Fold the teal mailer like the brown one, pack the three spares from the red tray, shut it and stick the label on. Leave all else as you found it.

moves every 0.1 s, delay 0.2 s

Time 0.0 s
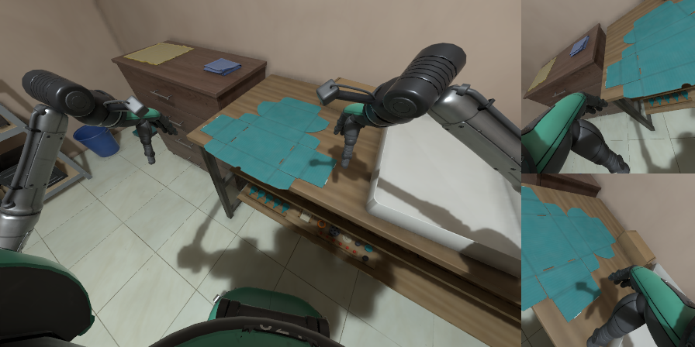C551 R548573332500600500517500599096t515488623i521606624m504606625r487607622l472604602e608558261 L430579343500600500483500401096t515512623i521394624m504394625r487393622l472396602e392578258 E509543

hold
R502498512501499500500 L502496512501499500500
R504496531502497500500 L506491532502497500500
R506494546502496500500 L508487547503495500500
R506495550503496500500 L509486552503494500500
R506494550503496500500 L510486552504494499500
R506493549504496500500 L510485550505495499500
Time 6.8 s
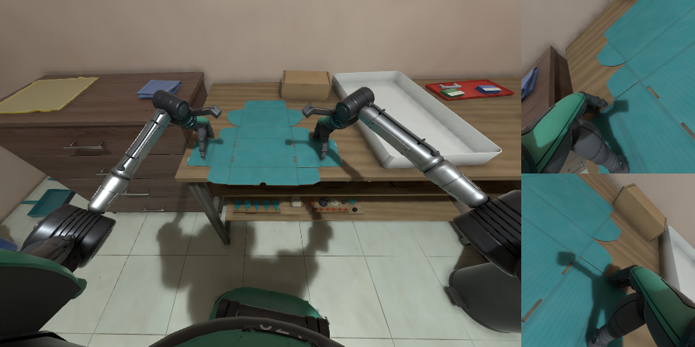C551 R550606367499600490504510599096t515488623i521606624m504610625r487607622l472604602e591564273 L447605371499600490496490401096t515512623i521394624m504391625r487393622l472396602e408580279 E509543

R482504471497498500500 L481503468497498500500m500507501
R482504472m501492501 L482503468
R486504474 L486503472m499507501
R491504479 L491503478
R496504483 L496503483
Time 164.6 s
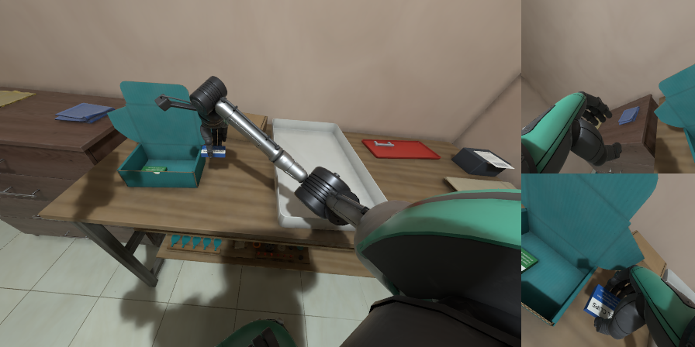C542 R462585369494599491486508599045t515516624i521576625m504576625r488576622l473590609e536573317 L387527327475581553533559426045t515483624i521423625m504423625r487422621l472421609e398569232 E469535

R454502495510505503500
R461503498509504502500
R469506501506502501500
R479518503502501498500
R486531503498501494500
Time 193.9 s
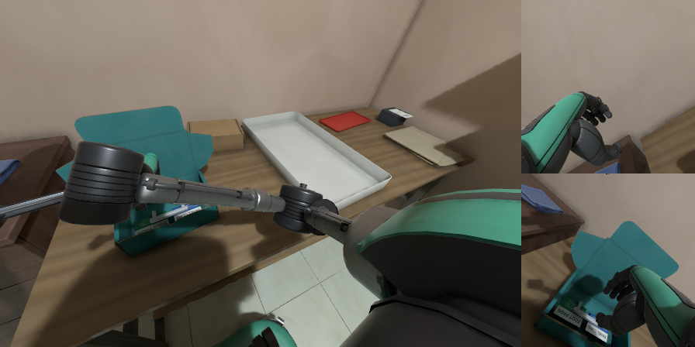C542 R442572310488597521449476583034t515523625i521571625m504571626r488572621l472574609e526578310 L387527327475581553534559426045t515483624i521423625m504423625r487422621l472421609e398569232 E469535

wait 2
E508502
E529508
E555515
E569518
E560516
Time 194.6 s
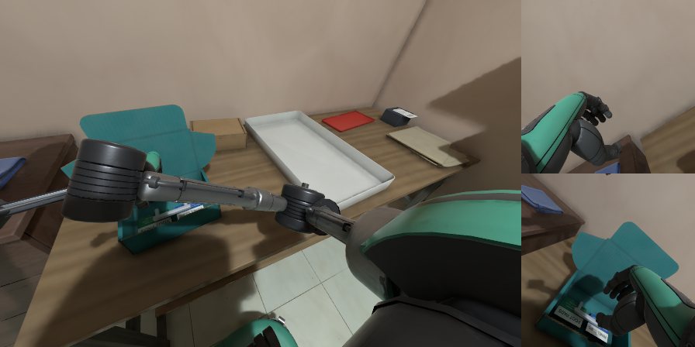C543 R447572314489597521454476585034t515523625i521571625m504571626r488572621l472574609e530577309 L393526334478581554529559424045t515483624i521423625m504423625r487422621l472421609e398568238 E472536

hold
hold
hold
hold
hold
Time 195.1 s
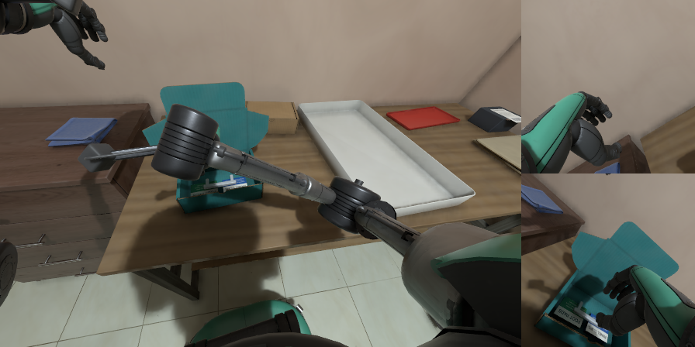C548 R468570324494597523475476594034t515523625i521571625m504571626r488572621l472574609e548576300 L420525356491581558511559420045t515483624i521423625m504423625r487422621l472421609e403567262 E485540

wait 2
R502480504500499500500t500497500i500503500m500503500r500503500l500503500e501482513 L496505480498506500500t500494500i500505500m500506500r500505500l500506500
R503461509500498500500e498469520 L492511460496512500500t500489500i500510500m500511500r500511500l500512500
R502453514500497500500e499461522 L492514452496516500500t500488500i500511500m500512500r500512500l500512500
R501456517500496500500e499466517 L495515455496516499500t500490500i500511500m500512500r500511500l500512500
R501458523500496500500e498471513 L498517460495516499500t500491500i500511500m500510500r500511500l500505500
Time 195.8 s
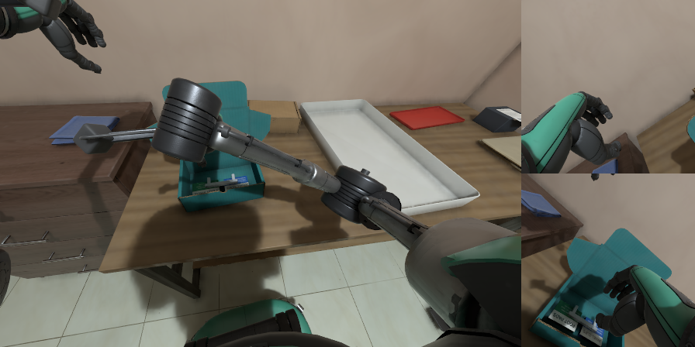C548 R469563326494597523475476594037t515521625i521573625m504573626r488574621l472576609e548569304 L419527349496582557504557418036t515479624i521427625m504428625r487427621l472426609e400569257 E486540

R501461527500497500500e500470512 L501518464495517500500t500492500i500504500m500505500r500504500l500505500
R499464530500497500500e503467511 L504518467496517500500t500498500i500505500m500504500r500505500l500504500
R499465532500496500500e502471509 L505519470496517500500t500497500
R497468537499496498500e496471506 L507520474496517501500t500499500i500502500
R495474540497497497500e496466506 L509522479497518501500t501494498i500503499m500503499
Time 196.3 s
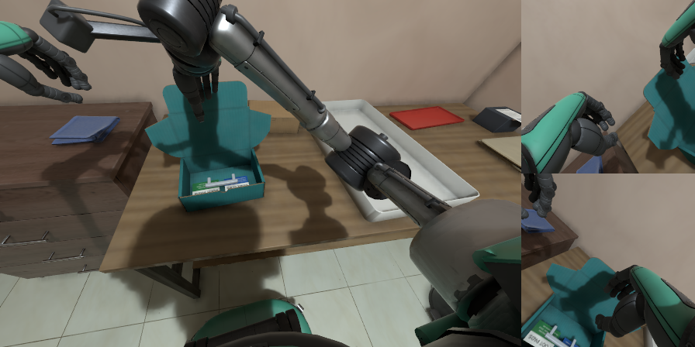C548 R469540340493597522468477592039t515520624i521574625m504574626r488575621l472577609e548549312 L420537327513586549478551417010t515466624i521440625m504441625r487441621l472439609e395579239 E486540

R495486531496498497500e498473504 L512522485497519500500t500501500i500501500m500501500
R498502517496499498500 L516524490497519500500t500497499i500502499m500501499
R499519507497500499500 L522523495498519500500t500495498i500503499m500501499
R499528503498500500500 L527523499498519500500t500502500i500499500m500499500e512509504
R500522501 L530523503498520500500t500499500i500501500m501500500
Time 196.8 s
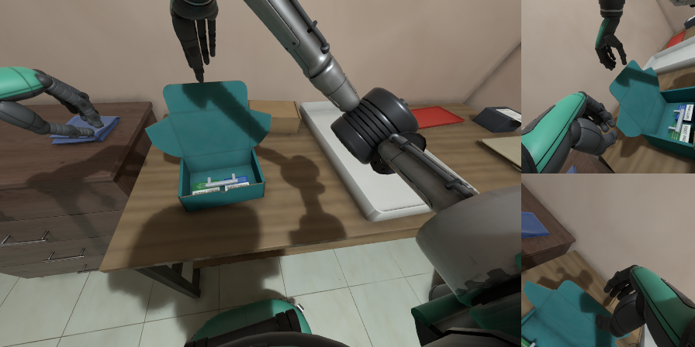C548 R468532354496599516463484591039t515520624i521574625m504574626r488575621l472577609e547539314 L425547319525588540454547425005t515463623i521443625m504444625r487442621l472440609e398583234 E486540

L532524506498520500500t500497500i500502500m500501500
L535525507498520500500t501492498i500504499m500502499
L537526508498520500500
L538528510498519500500t499505502i500497501m500498501
L539531512499518500500
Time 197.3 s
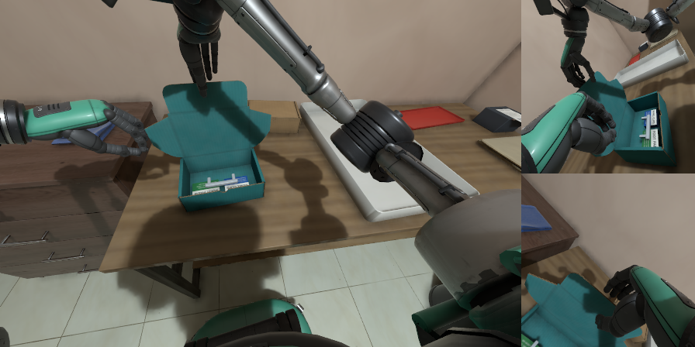C548 R467540355496599514463485592039t515520624i521574625m504574626r488575621l472577609e548544313 L444561320537590524428544447000t516458622i521446624m504445624r487442621l472440609e405587240 E486540

L538536511499516500500i500497501
L534538510499513500500t500503501
L523534506500507500500
L512528502
L506525500500500500500
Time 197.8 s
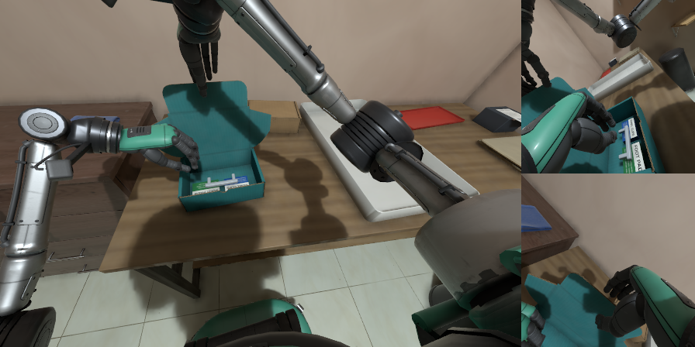C548 R467540355496599514463485592039t515520624i521574625m504574626r488575621l472577609e548544313 L461577325542590511416543467005t515463624i521443625m504443625r487442621l472440609e412589245 E486540

L505524499
R500500500 L504523500e508507492
L503521500
L501513500
hold
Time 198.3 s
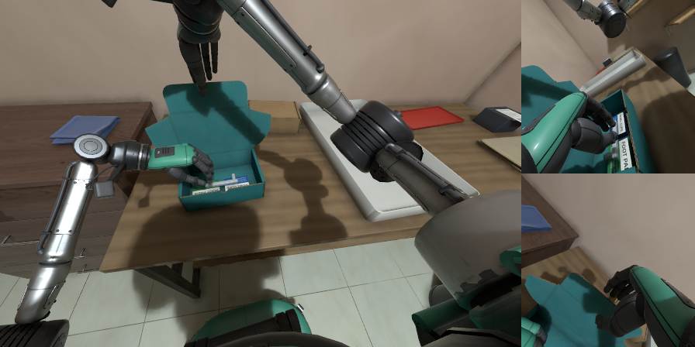C548 R467540355496599514463485592039t515520624i521574625m504574626r488575621l472577609e548544313 L466592326542590510416543469006t515464625i521443625m504443625r487442621l472440609e416594241 E486540

hold
hold
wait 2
L501498499
R501500500 L501497498
hold
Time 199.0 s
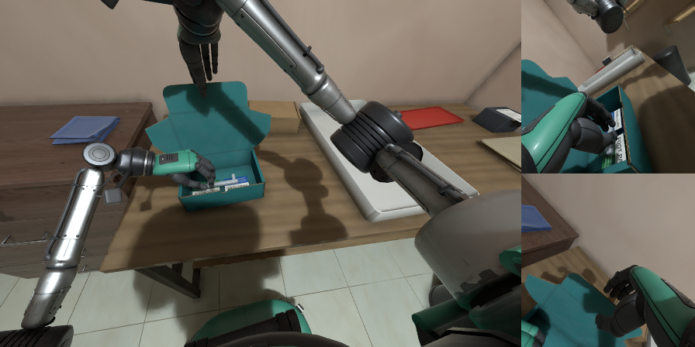C548 R467540355496599514463485592039t515520624i521574625m504574626r488575621l472577609e548544313 L466594326542590510415543469006t515464625i521443625m504443625r487442621l472440609e416594240 E486540

hold
R500499499
hold
R500500500t500506500i500496500m500495500r500496500l500496500 L500501499
R500504501i500495500m500494500l500495500 L501504498
R500507502t500506500m500494500r500496500l500495500 L501506497
R500508502t500505500i500495500m500494500r500496500l500495500 L501505497
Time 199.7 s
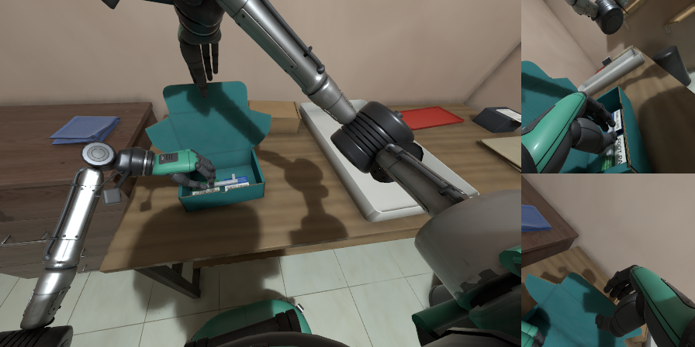C548 R467540355496599514463485592038t515521625i521574625m504573626r488574621l472576609e548544313 L466594325542590510415543469006t515464625i521443625m504443625r487442621l472440609e416594240 E486540

R500507501t500505500i500495500m500494500r500496500l500495500 L501504497
R499507501i500495500m500494500r500496500l500495500 L501502497
R499506501t500504500i500495500m500494500r500496500l500495500 L501500497
R500503501t500504500i500495500m500494500r500496500l500495500 L501499496
Rt500505500i500495500m500494500r500496500l500495500
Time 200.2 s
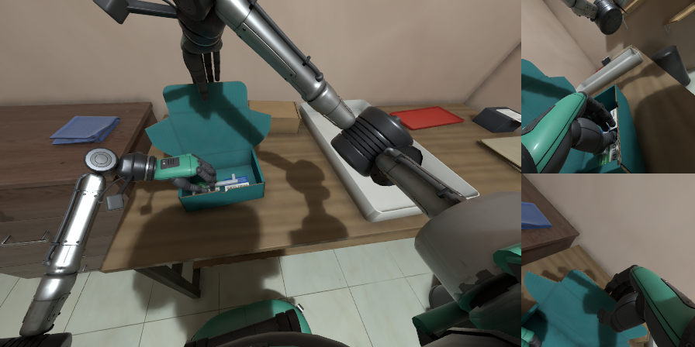C548 R467544356496599514463485592020t515529625i521566625m504563626r488567621l472568609e549546313 L467596324542590510416543469006t515464625i521443625m504443625r487442621l472440609e416595238 E486540

Rt500505500i500495500m500494499r500496500l500495500 L501500498
R500500500t500505500i500495500m500494499r500496500l500495500 L500500499
Rt500505500i500495500m500494500r500496500l500495500
Rt500505500i500494500r500496500l500495500
Rt500505500i500494500m500499500r500496500l500495500
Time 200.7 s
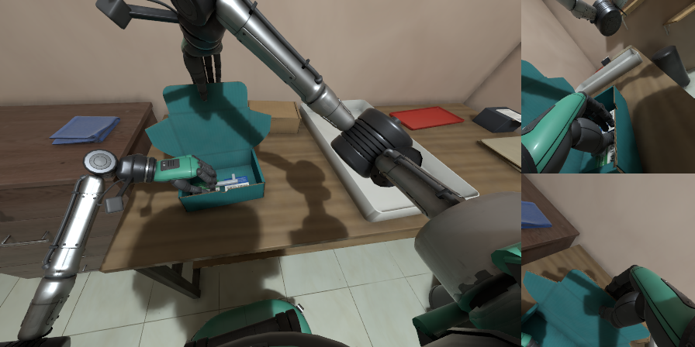C548 R467545356496599514463485592004t515536625i521558626m504554625r488561621l472560609e549547313 L467596323542590510416543469006t515464625i521443625m504443625r487442621l472440609e416595237 E486540

Rt500503499i500498499m501498499r500494500l500493500
Rt501512495i500495497m501495497r500490500l500493500
Rt502520491i500491495m501493496
R500501499503500501500t503523490i499489495m500492496
R501501497507500502500r500497499
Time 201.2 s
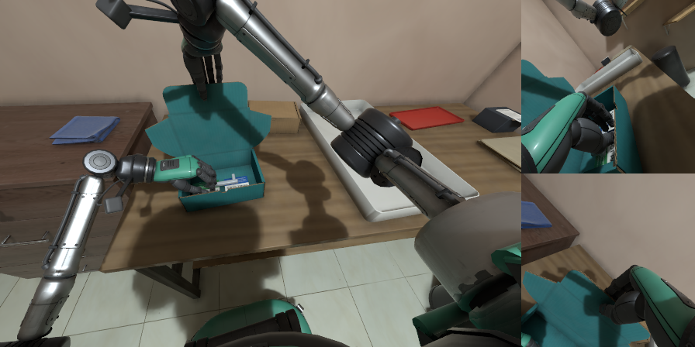C548 R467545356496599514463485592000t515539624i521554625m504552626r488551622l472550610e549547313 L467596323542590510415543469006t515464625i521443625m504443625r487442621l472440609e416595237 E486540

R502502493513500504500t502521491r500497498l501499499
R503503490517500505500
R503504489518501505500
R503505490517501505500
R503506491517500504500
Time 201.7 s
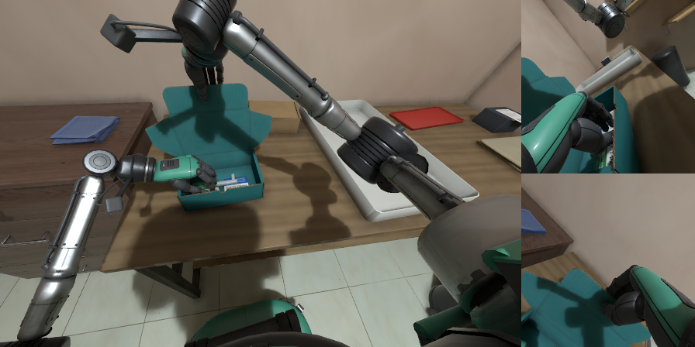C548 R468545355492595531464469588000t515540624i520554625m503551625r487550622l472550609e554551312 L467596323542590510416543469006t515464625i521443625m504443625r487442621l472440609e416595237 E486540

R503507491517500504500e518510495
R503508491517501504500e517509495
R502509492517501505500
R502510493517500505500
R502511494516500505500
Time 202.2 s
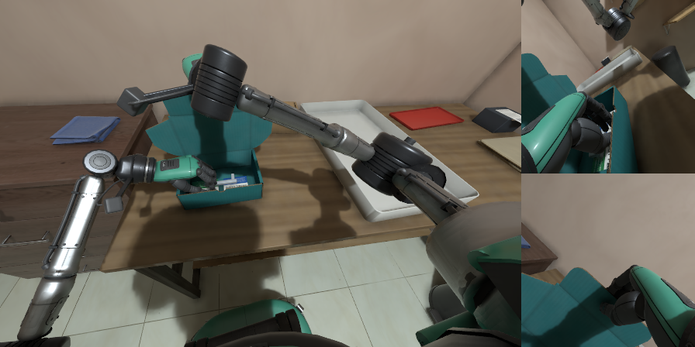C548 R469546350485580558467440573000t515541624i520554625m503551625r487550622l472551609e563556310 L467596323542590510416543469006t515464625i521443625m504443625r487442621l472440609e416595237 E486540

R502513495516500504500
R502514496515501504500t501519492i500488495m502492496
R502515496515501505500e510511493
R502517497514501505500
R502520497514501504500
